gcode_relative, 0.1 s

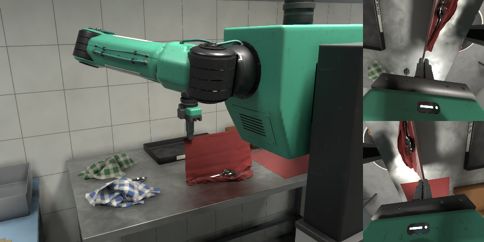R 443 -182 191, 2 0 -100, 100 -8 2, 2. L 465 76 191, 2 -1 -100, -100 8 -2, 2. Base. Camera -508 642 567, 85 -46 -27, -48 -87 -3

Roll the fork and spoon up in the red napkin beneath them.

T1 G91 G1 X10.7 Y-0.5 Z-4.2 A0.3 B1.7 C0.0 S3.4
T2 G91 G1 X11.1 Y-0.8 Z-4.0 A0.3 B1.7 C0.0 S3.5
